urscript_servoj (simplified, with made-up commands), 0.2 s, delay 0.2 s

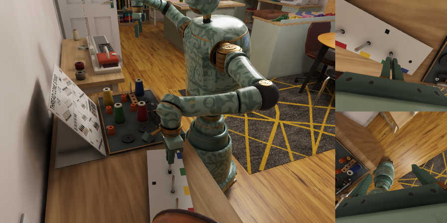R joints 164 76 -126 117 -118 138 -172, 360 -384 295, 0 0 -100, -34 -94 0, 110. L joints 91 87 -86 100 121 -103 48, 412 518 89, 0 0 -100, 6 -100 0, 7. Torso joints 286. Base. Camera 581 1083 666, -23 -81 -54, -96 26 1
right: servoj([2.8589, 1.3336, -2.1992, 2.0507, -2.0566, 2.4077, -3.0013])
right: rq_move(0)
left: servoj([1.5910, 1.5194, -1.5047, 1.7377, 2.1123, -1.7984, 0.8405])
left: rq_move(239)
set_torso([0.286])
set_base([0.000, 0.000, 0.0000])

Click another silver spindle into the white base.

left: servoj([1.5683, 1.5175, -1.5155, 1.7335, 2.0851, -1.7532, 0.8181])
left: rq_move(255)
